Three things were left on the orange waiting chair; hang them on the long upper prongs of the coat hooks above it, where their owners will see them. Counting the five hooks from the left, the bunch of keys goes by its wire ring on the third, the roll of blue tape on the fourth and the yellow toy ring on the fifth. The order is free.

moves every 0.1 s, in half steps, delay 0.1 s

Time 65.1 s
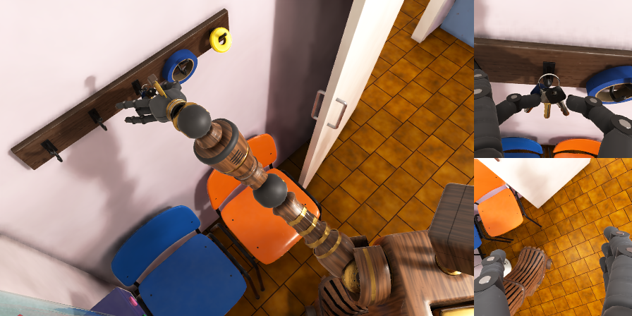C563 R722788406473591533592514537126t500425645i523574647m500574647r477574647e786775329 L435699401441545567575499567030t500525630i523410639m500478630r477410638e515744349

L491514508498500499500
L491514508
L494512507499500498500
L494510507
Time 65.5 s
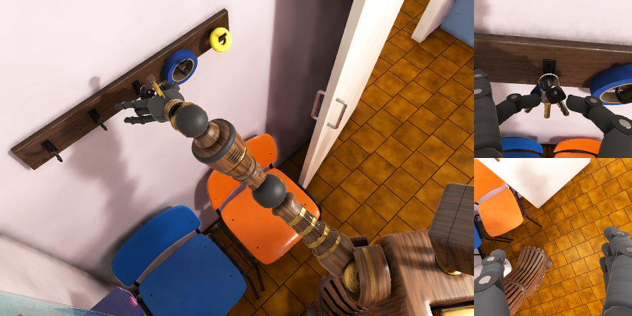C563 R722788407473591533592514537126t500425645i523574647m500574647r477574647e786775329 L433702403441546566574499567030t500525630i523410639m500478630r477410638e515745349

L494510505
L494510505498500499500
L494510505
L496510505
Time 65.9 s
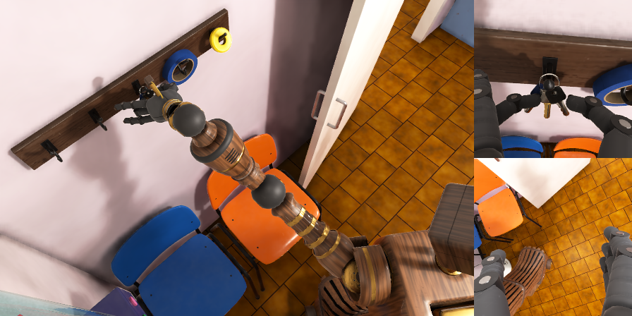C563 R722788406473591533592514537126t500425645i523574647m500574647r477574647e786775329 L432705404442547566575499567030t500525630i523410639m500478630r477410638e515746349

hold
hold
hold
hold
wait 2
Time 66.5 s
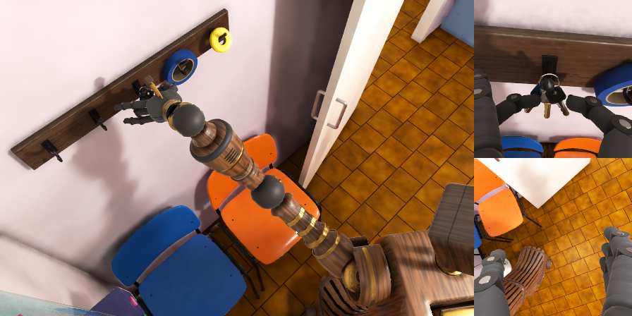C563 R722788407473591533592514537126t500425645i523574647m500574647r477574647e786775329 L432706405441547566575499567030t500525630i523410639m500478630r477410638e514747349

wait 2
Lt500498499i500497498m500502499
Lt500501500i500499500m500501500
Lt500502500m500498500
Lt500503500m500497500
Lt500507500i500497498m500492500r500497498
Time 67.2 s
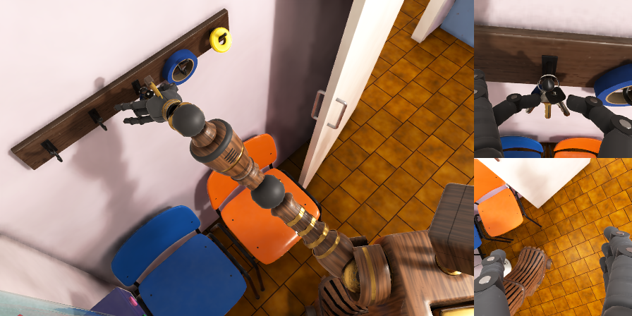C563 R722788406473591533592514537126t500425645i523574647m500574647r477574647e786775329 L432706405441547566575499567032t500526630i523410639m500477630r477410638e514747349

Lt500511505i500492494m500487507r500492495
Li500491493r500491494
Li500494495r500492494
Li500496496
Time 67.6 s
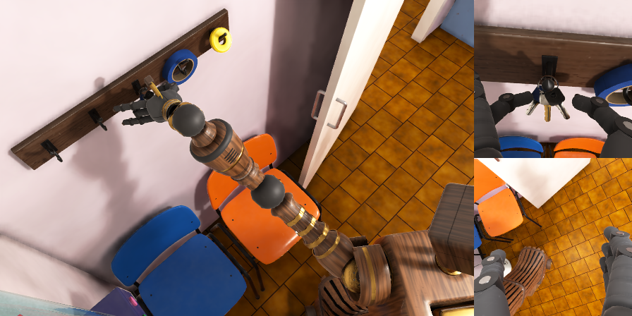C563 R722788406473591533592514537126t500425645i523574647m500574647r477574647e786775329 L432706405441547566575499567051t500535633i523404635m500466636r477402634e514747349

Li500496496r500497497
hold
Lr500498498
Lt500501500r500496497
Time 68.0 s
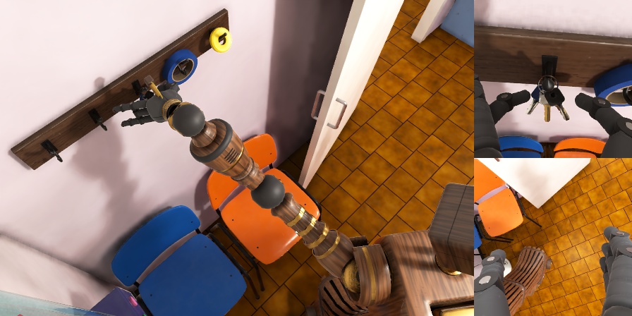C563 R722788406473591533592514537126t500425645i523574647m500574647r477574647e786775329 L432706405441547566575499567056t500538635i523402634m500464637r477400632e514747349

hold
Lr500498498
L504498493t500506508m500491510
L511496482502500501500t500510509m500489509
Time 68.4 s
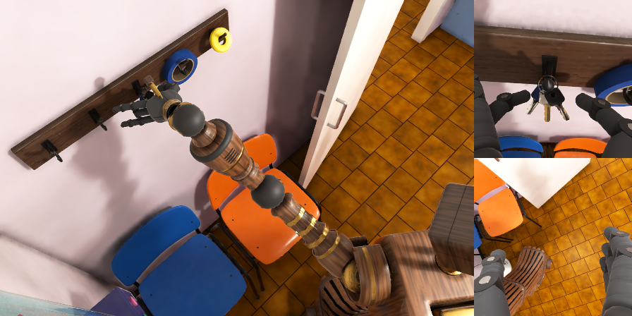C563 R722788407473591533592514537126t500425645i523574647m500574647r477574647e786775329 L432706405442547566575499567058t500539636i523402634m500463638r477397629e514747349

L518494468503500503500m500491507
L523494455505500506500
L528494448507500506500
L529492444507500506500t500501501
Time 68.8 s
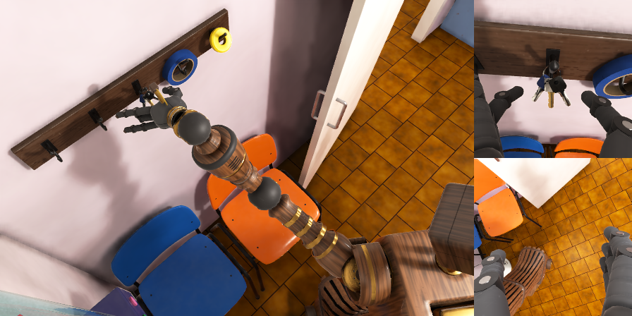C563 R722788407473591533592514537126t500425645i523574647m500574647r477574647e786775329 L436704397440543567574499567080t500549644i523402634m500452647r477397629e510756349

L529490444507500506500
L528492448507500504500
L524494459505500504500
L517496470503502503500
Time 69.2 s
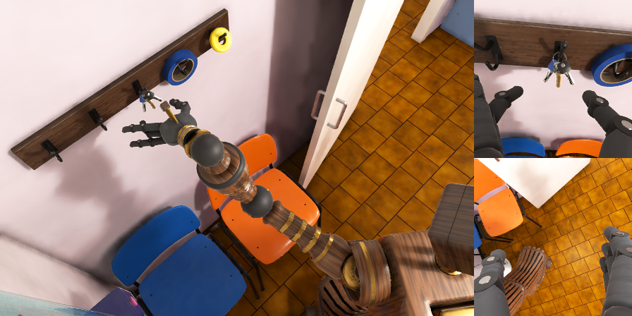C563 R722788406473591533592514537126t500425645i523574647m500574647r477574647e786775329 L442703386438537569574499567080t500550645i523402634m500452647r477397629e506762346

L509496482
hold
hold
L502500501
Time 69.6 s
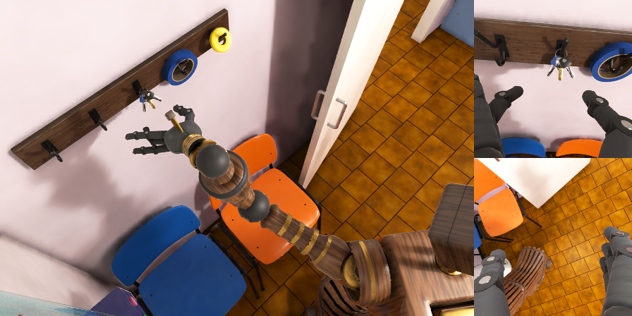C563 R722788406473591533592514537126t500425645i523574647m500574647r477574647e786775329 L444702382438535570575499567080t500550645i523402634m500452647r477397629e504764344

hold
hold
hold
L499500498502500501500
L496498499
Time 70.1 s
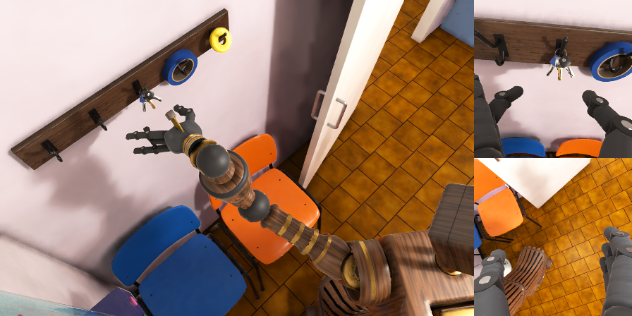C563 R722788406473591533592514537126t500425645i523574647m500574647r477574647e786775329 L444702382438535570575499567080t500550645i523402634m500452647r477397629e504764344

hold
L500500500
hold
hold
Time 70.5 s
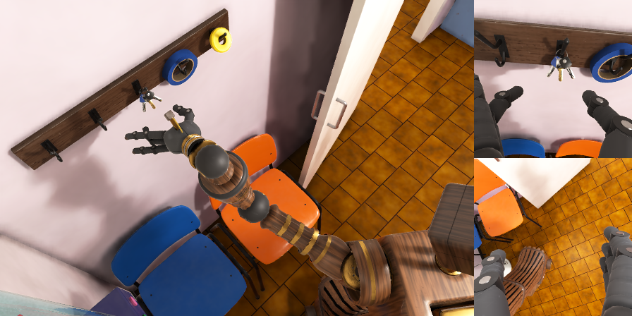C563 R722788406473591533592514537126t500425645i523574647m500574647r477574647e786775329 L444702382438535570575499566080t500550645i523402634m500452647r477397629e504764344

hold
hold
hold
hold
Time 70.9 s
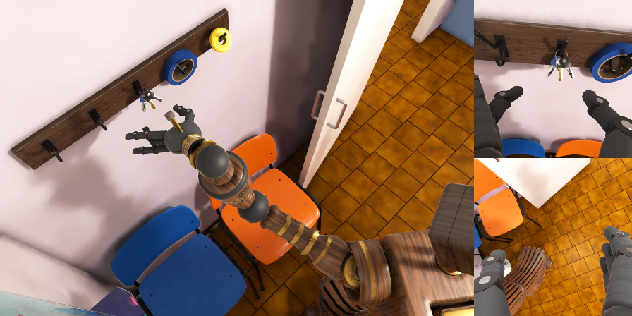C563 R722788406473591533592514537126t500425645i523574647m500574647r477574647e786775329 L444702382438535570575499567080t500550645i523402634m500452647r477397629e504764344

hold
hold
hold
hold
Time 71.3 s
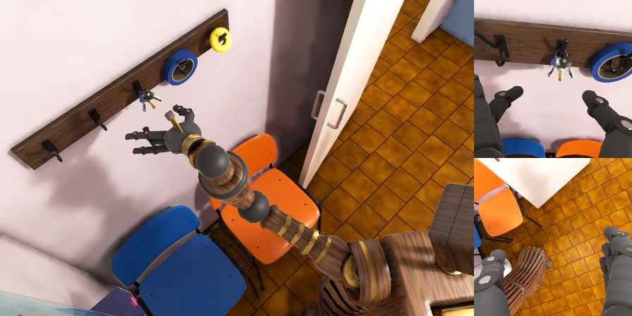C563 R722788406473591533592514537126t500425645i523574647m500574647r477574647e786775329 L444702382438535570575499567080t500550645i523402634m500452647r477397629e504764344

hold
hold
hold
hold
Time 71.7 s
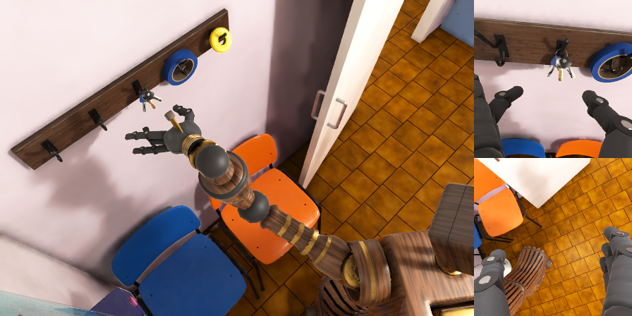C563 R722788406473591533592514537126t500425645i523574647m500574647r477574647e786775329 L444702382438535570575499567080t500550645i523402634m500452647r477397629e504764344

hold
hold
hold
hold
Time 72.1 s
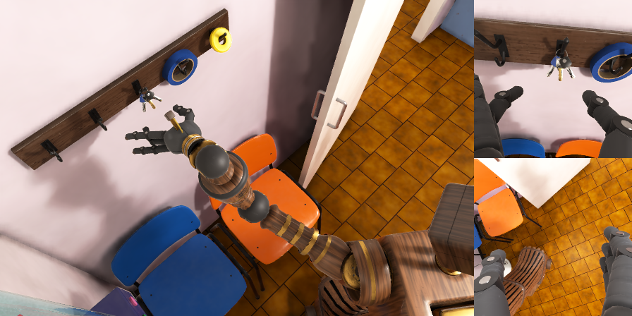C563 R722788406473591533592514537126t500425645i523574647m500574647r477574647e786775329 L444702382438535570575499567080t500550645i523402634m500452647r477397629e504764344

done
